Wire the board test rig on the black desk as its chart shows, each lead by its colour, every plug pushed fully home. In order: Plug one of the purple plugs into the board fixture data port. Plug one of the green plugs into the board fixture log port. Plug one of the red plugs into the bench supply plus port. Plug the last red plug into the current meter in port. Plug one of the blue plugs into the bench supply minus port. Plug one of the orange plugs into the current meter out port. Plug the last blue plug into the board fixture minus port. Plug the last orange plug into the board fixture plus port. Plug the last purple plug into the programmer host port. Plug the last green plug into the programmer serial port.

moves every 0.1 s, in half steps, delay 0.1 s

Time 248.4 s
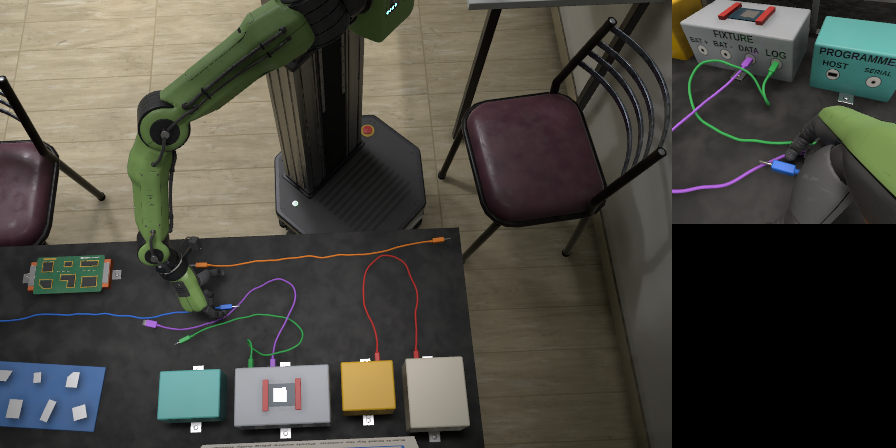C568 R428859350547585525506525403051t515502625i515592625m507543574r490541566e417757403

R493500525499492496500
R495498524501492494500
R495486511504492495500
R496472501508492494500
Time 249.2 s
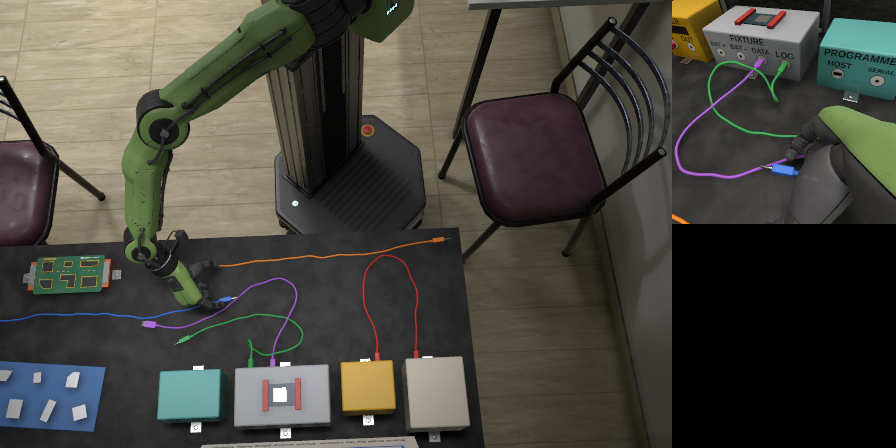C568 R426855354550581532517527405051t515502625i515592625m507543574r490541566e417756403

hold
hold
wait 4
R505500494496498501500t500504498i500492491
R508498487493494500500t501509492i501486483
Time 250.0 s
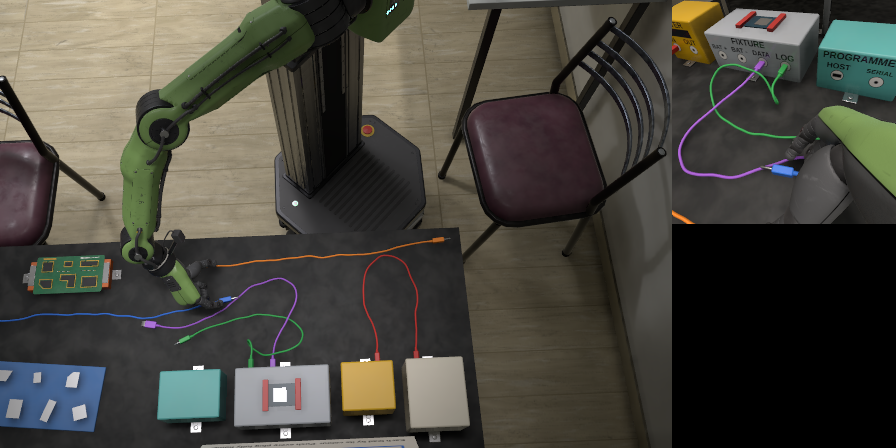C568 R425854354550580533517528405050t515502624i515591625m507543574r490541566e417755403

R509498481490492503500t501513483i501489484
R509500481488492501500i501491492
R508504484487492502500t500509490i501490498
R506508488484490502500t500510497i501490500
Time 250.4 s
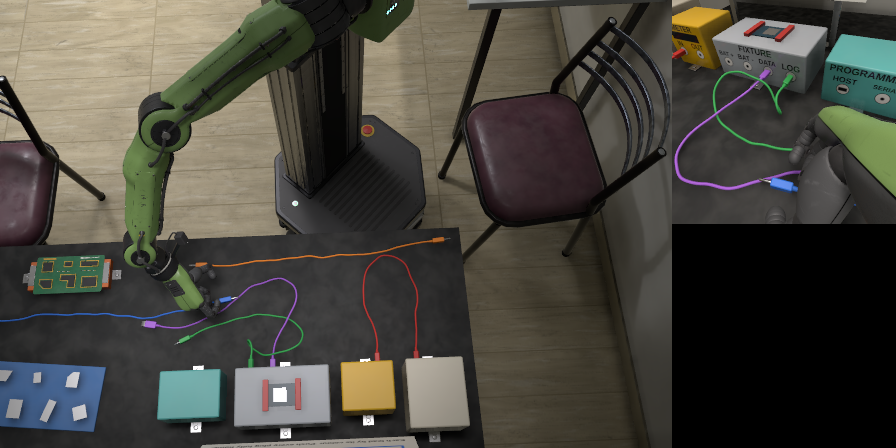C568 R427854350548583529522521405028t516516608i516575608m507543574r490541566e417756402

R505514489484492505500t501510499i501495500
R502520493482494506500t500503499i500498499
R502524496483494507500t500504498i501493497m500500498r500500498
R502526496486496508500t500500499i500499500m499500501r500499500
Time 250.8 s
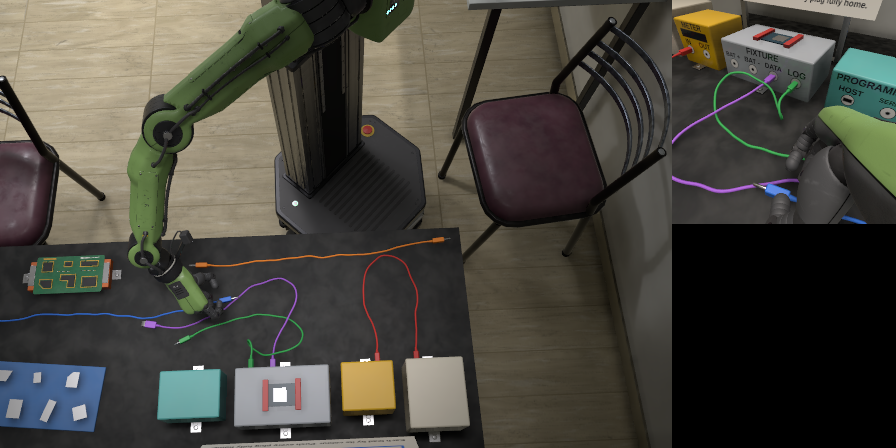C568 R428857348544587521527510404015t517525606i517567607m507543574r490541566e418760404

R502524499489500505500t501502500
R502522499491504504500t501504499i501497499m500500501
R500520500494506505500t501510497i502489495m500500497r500500498
R500520500495506504500t500500501i500501501m500501500r500501501
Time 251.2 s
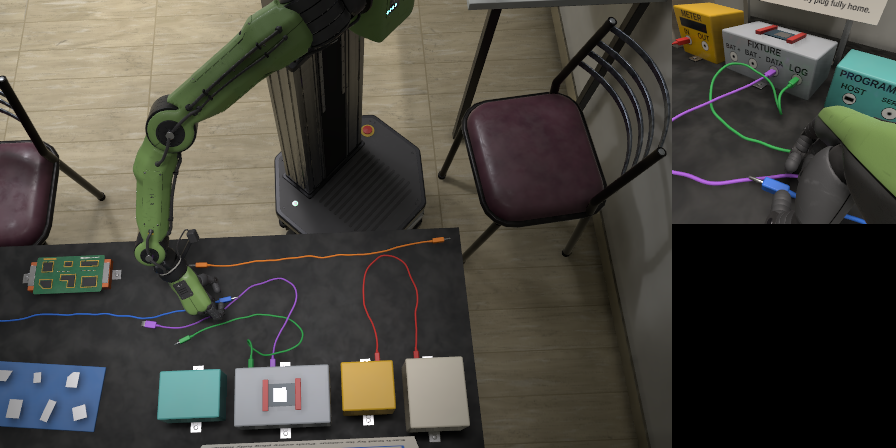C568 R428862347540590514526504404009t518529605i518563606m506543574r490540566e419765406

R500516500495504504500m500500501
R500514500m500500502
R500510500497502502500
R501510502
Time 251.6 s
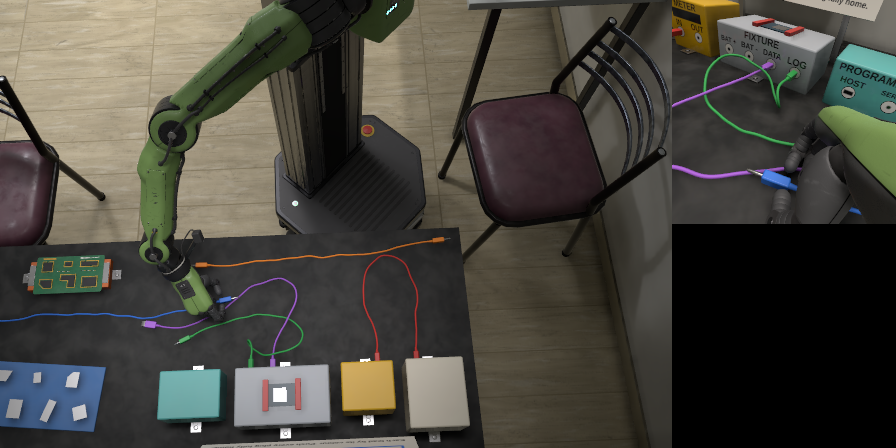C568 R428866347539592511524502403011t517528606i518565608m506543574r490541566e419768408

R501508502498502501500
R501508502498502501500
Ri499500500
Ri499501501
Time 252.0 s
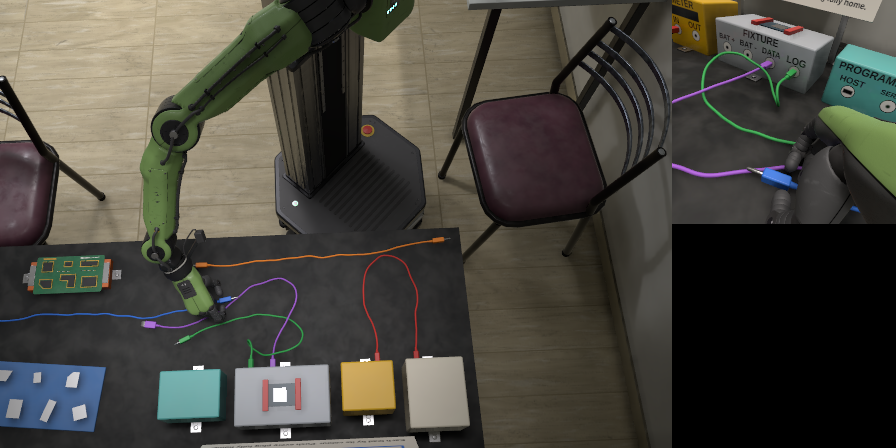C568 R428867347538592508523500403011t517528606i518565607m506543574r490541566e420769409

hold
hold
R498506504t500505500i500497502
hold
Ri499502502
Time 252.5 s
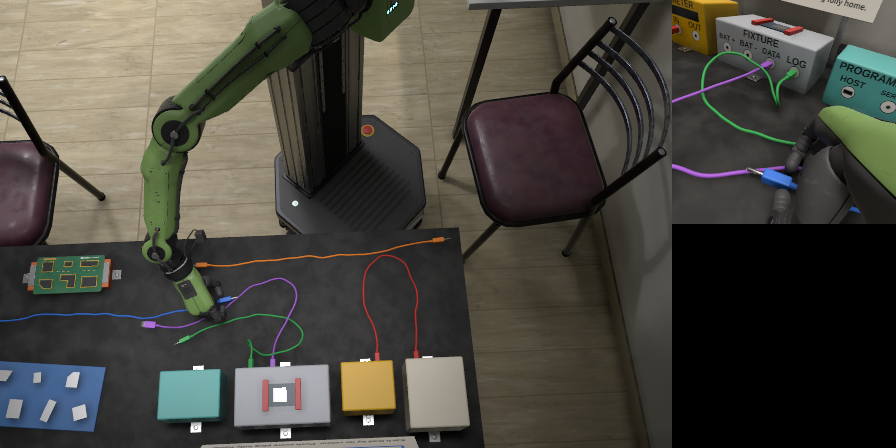C568 R428867347538592508523499403008t517530607i518564606m506543574r490541566e420769409

Rt500502500
R498508507t500502500i499503501
Rt500502500
Rt500502500
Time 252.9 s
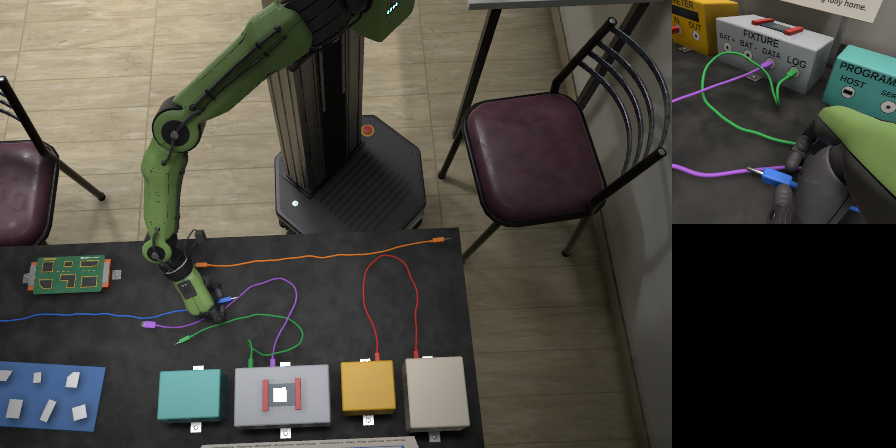C568 R428867347538592508523499403005t518534606i518565606m506543574r490541566e420770409

Rt500502500i499502502
hold
R499504506
R500492507504498495500t500501500
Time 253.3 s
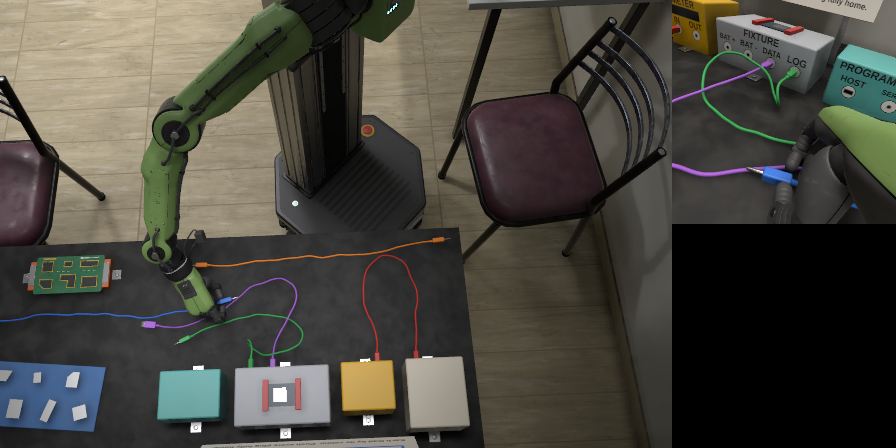C568 R428867347538592508523499403003t518536606i518565605m506543574r490541566e420770409

R501476509505494489500
R508458507508488484500t500499499i500499500r500500499
R512442506513486481500t500505496i501492497m500500498r500500498
R522434496520490480500t500501500i501495500m500501500r500499500
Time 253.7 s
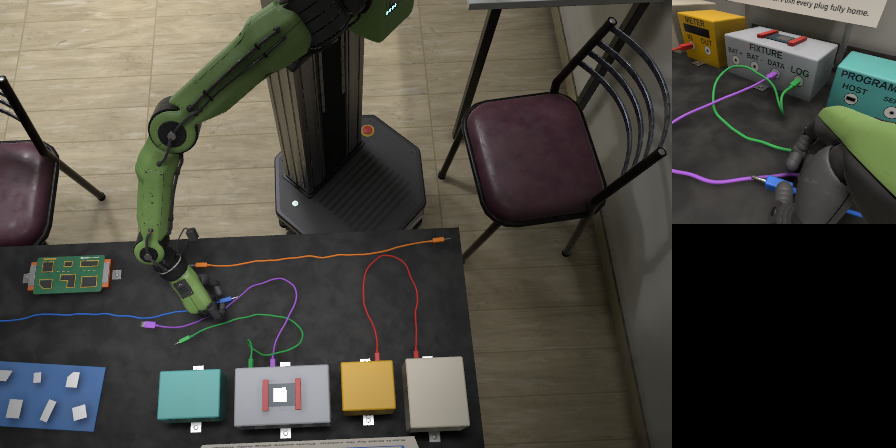C568 R429861348545588515529501404003t518536606i518566607m506543574r490541566e420767408

R534434482527496486500i500497501m500500501
R548460467526508496500i500497502m500500501r500500501
R552486459522520506500i500496501
R534498472512516506500t500501500i501495500
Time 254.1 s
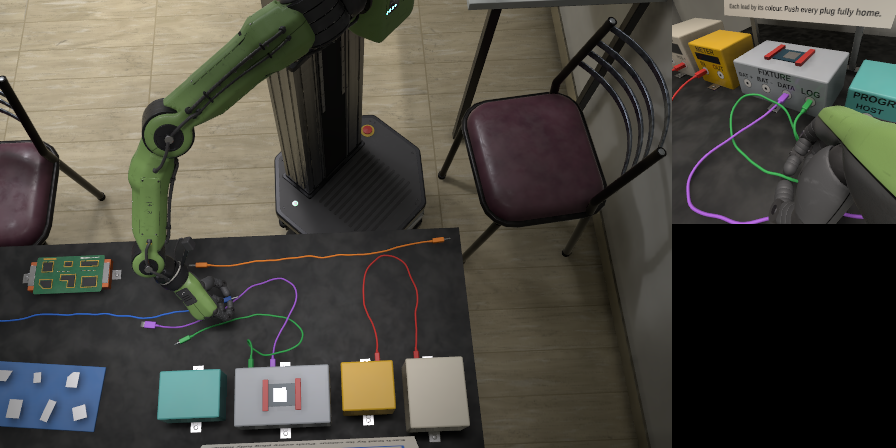C568 R437851344551581528528516405000t518537606i518560608m506543574r490540566e419758400

R513498491t500502500i501495500
R500500500500502500500i501495500
R500500500i500495500
Rt500503500
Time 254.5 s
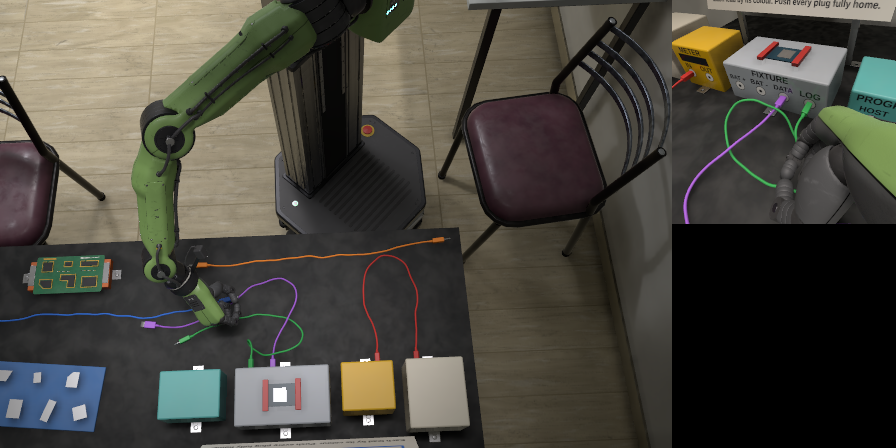C568 R440851341551581529523520405000t518539606i519554608m506543574r490540566e420754397

Rt500503500
R498500501t499496500i499506499
R490496503498498501500t500488500i499513499
R480494503496494501500t500488501
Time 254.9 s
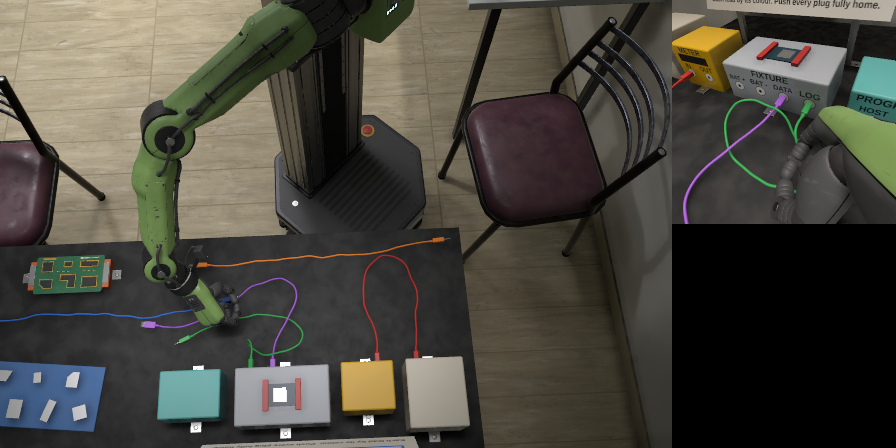C568 R440851341551581529523520405000t517538606i519556608m506543574r490540566e420754397

R470490502493492500500
R462488503490490500500t500498500
R467488502491492501500
R477492502494494502500t500500499
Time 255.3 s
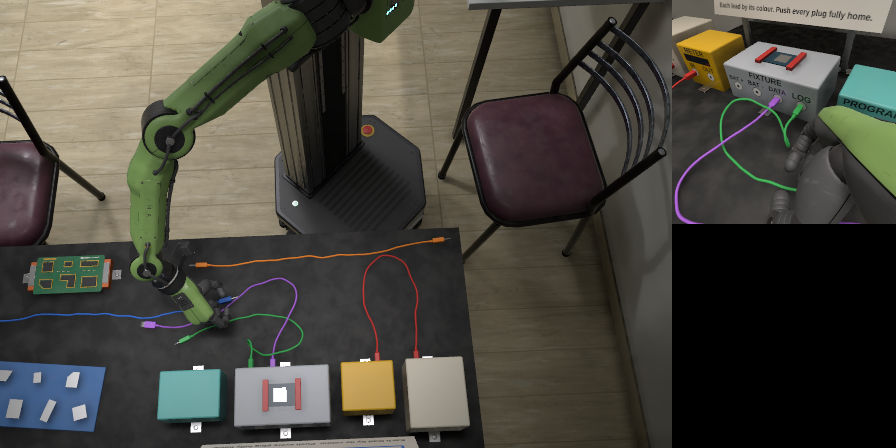C568 R433849342549583527528514405011t518528607i518565608m506543574r490540566e420756398

hold
R497498500
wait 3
R501500502
R501508502e500510500
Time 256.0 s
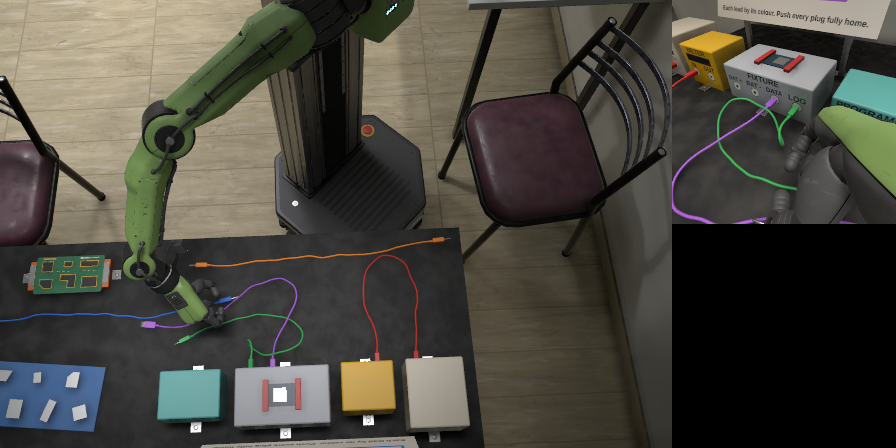C568 R431848342548584527530513405011t518528606i518565608m506543574r490540566e420756398

R501522502e500524500
R500532500e500534500
R499528498e500530500
hold
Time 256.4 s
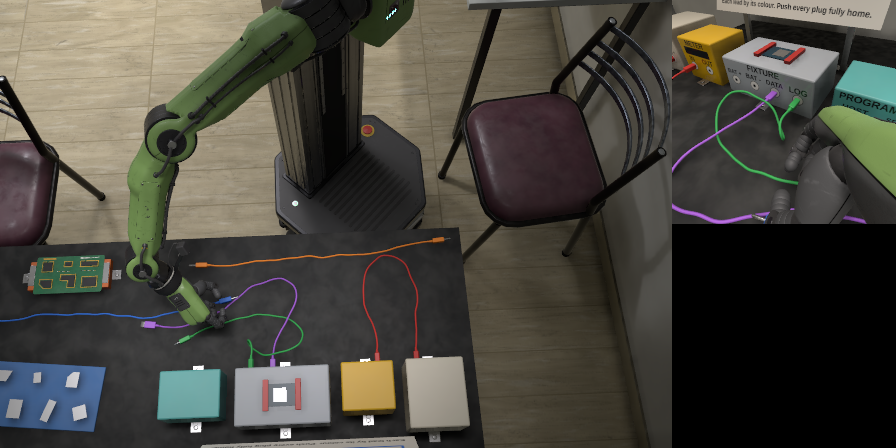C568 R431853342548584527530513405011t518528606i518565608m506543574r490540566e420760398

hold
R501498502
hold
hold
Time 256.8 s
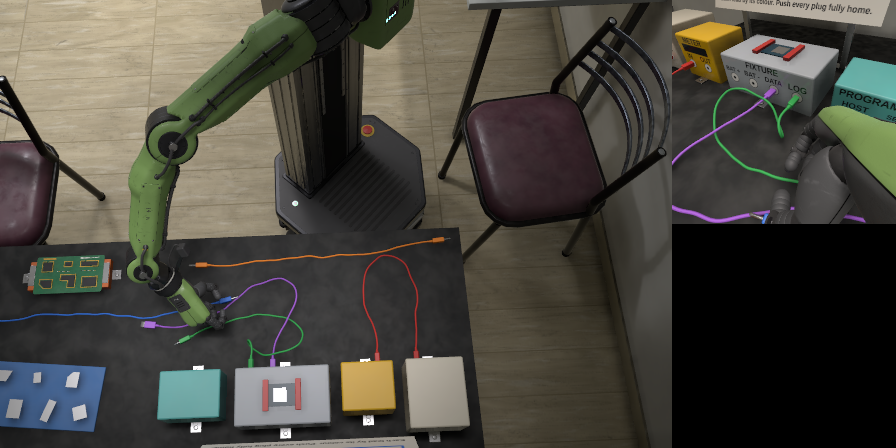C568 R431854342548584527530513405011t518528606i518565608m506543574r490540566e420762398

R488504507497500500500
R474508512493500500500
R459514515487500502500
R455518516482500503500
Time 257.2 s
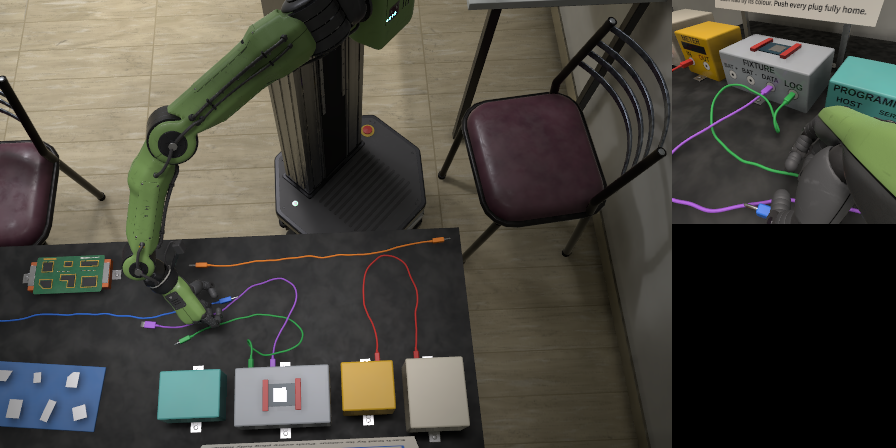C568 R427855343548585524530510405011t518528606i518565608m506543574r490540566e419763400

R466524515484502505500
R483524507489502505500
hold
R500504500
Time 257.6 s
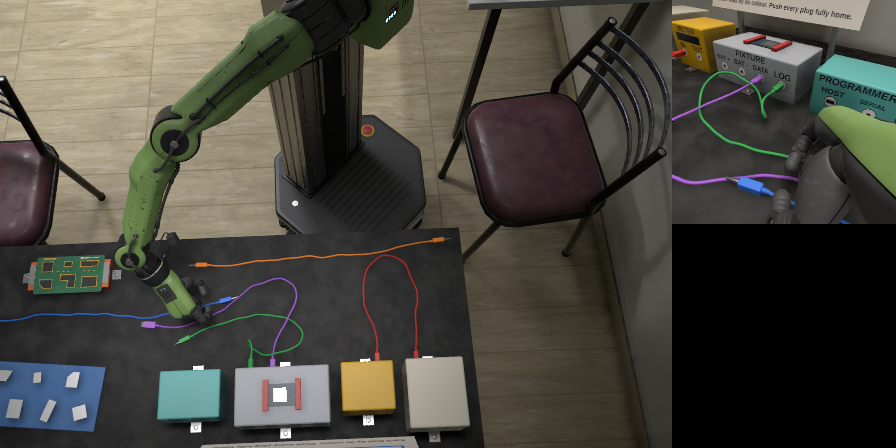C568 R421860345545588515529501404011t518528606i518565608m506543574r490540566e420770404

hold
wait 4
R499498498
hold
hold
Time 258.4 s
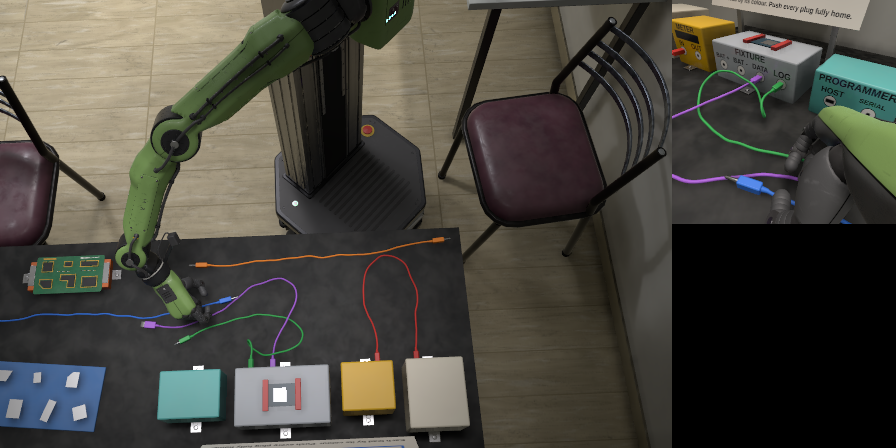C568 R421859345545588515529501404011t518528606i518565608m506543574r490540566e420770404

hold
R504498502502500499500t499491500i499508500
R505494504504498499500t497486504i497517505
R505492506507498500500t497484512i497522516
R503492508507498500500t498482517i498518516
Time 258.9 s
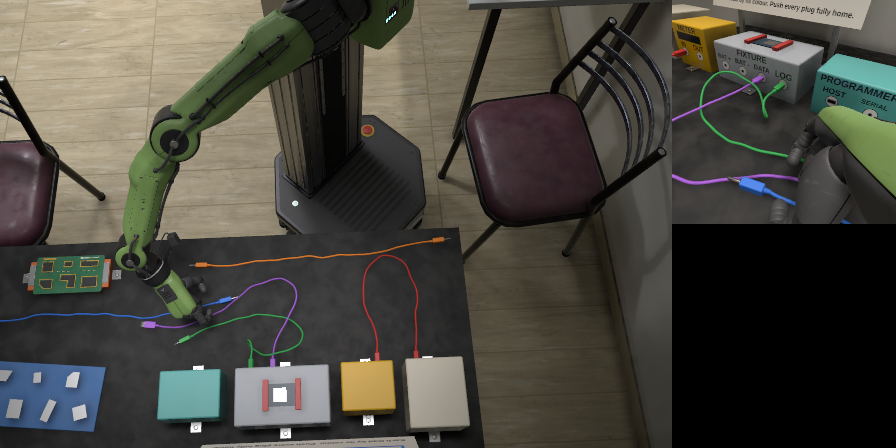C568 R422859345545588517529503404028t516518609i516578612m506543574r490540566e420769404

R504494509507498500500t501486512i500509509
R506494508507498500500t501492505
R506492508510498500500
R506490508511498502500
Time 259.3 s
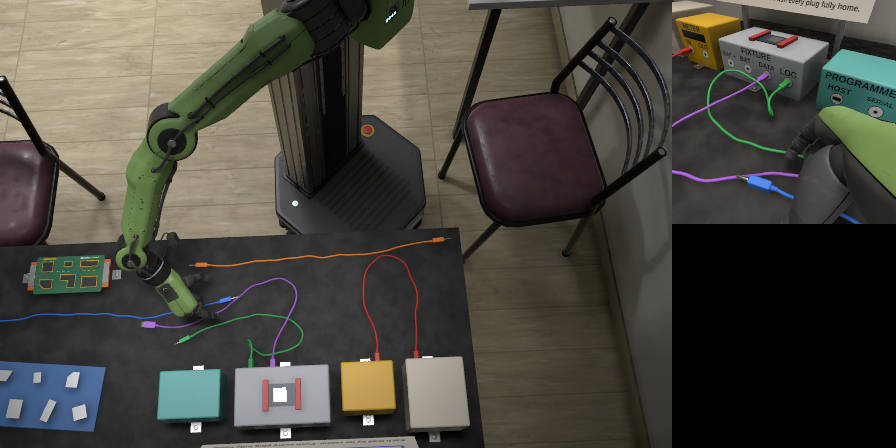C568 R422857347545586522531508405051t516502624i515592625m506543574r490540566e419766403

R506490508511498502500
R507490510511498502500t499500500
R507490510514498502500
R508492511514498502500
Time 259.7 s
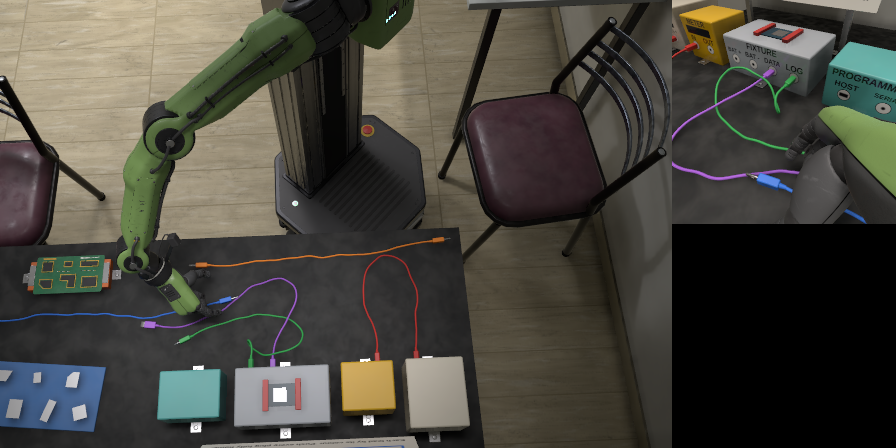C568 R423856349544585530532517407051t515502624i515592625m506543574r490540566e418762401

R506492508510498500500
R505494506507498500500
R504494505506498501500
R504494505506498501500
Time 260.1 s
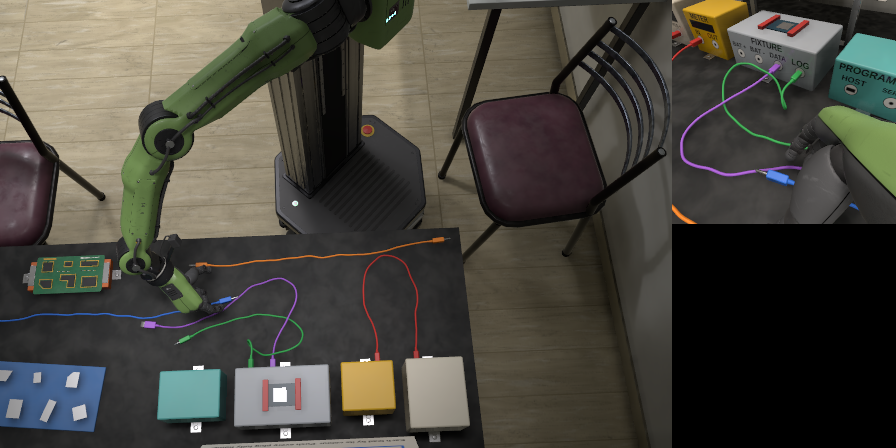C568 R425854351543583536533523408051t515502624i515592625m506543574r490540566e418758399

R505494506507500500500
R505494506507500500500
hold
hold
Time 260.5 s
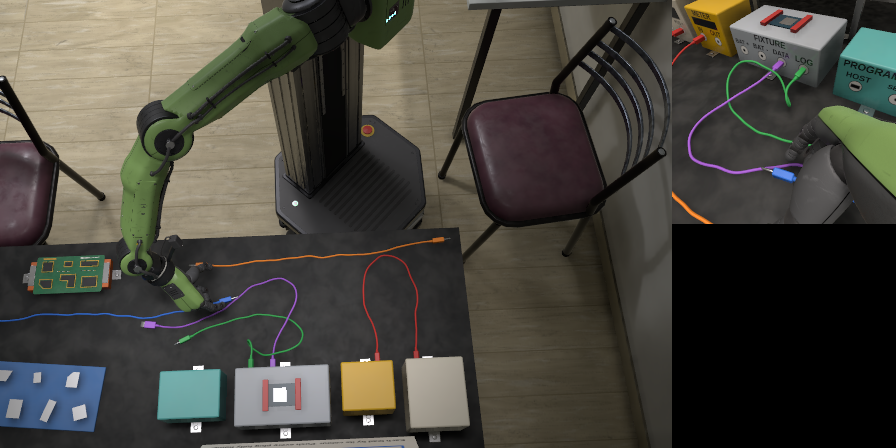C568 R425853352542581540533528410051t515502624i515592625m506543574r490540566e418756398

hold
R504510502498502501500
R506522505496504505500
R506526505495504506500
R502524503495504506500
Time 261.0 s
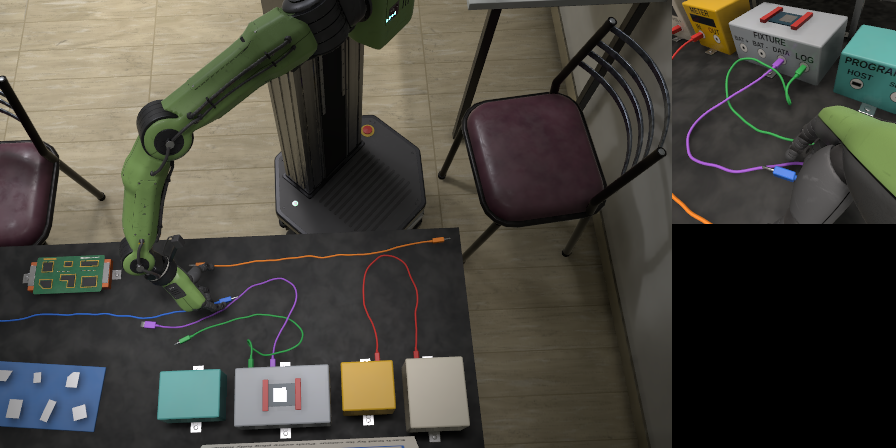C568 R426855353542582539532527409051t515502624i515592625m506543574r490540566e418757398

R500522500494506505500
R498518501495504504500
R496510508
R495504516500496500500
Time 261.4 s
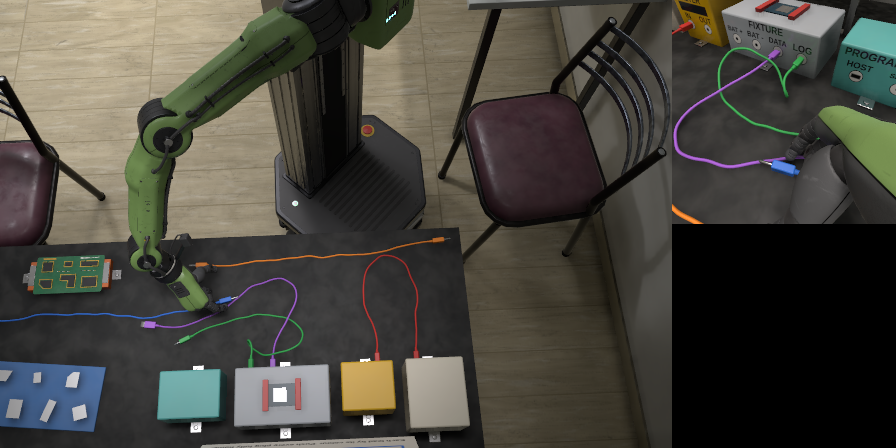C568 R426859353540585534528524407051t515502624i515591625m506543574r490540566e417759400

R492504523502496496500i499500500
R490504527502496496500
R491504529503496498500i498493501
R492500526506496498500i497489502
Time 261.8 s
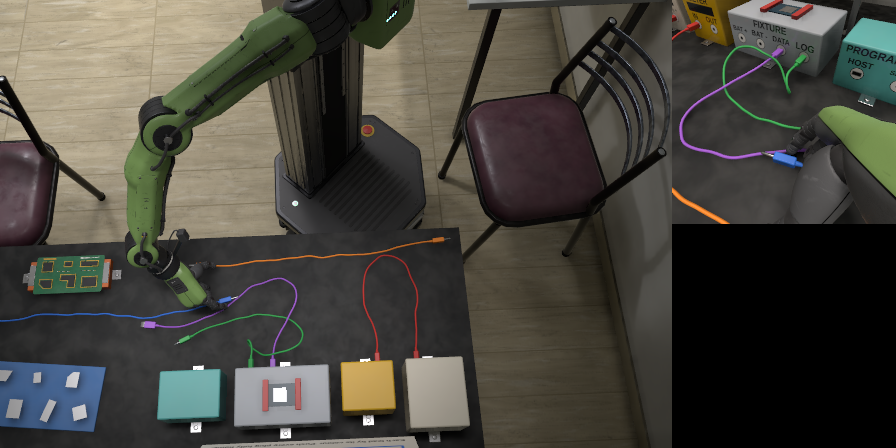C568 R425860356541585534530522407055t515502624i517601624m506543574r490540566e417760402

R493488518508494497500i497485502
R494476509509494496500i497484502
R493470500509494496500i499493501
R492472496506496495500i501502500
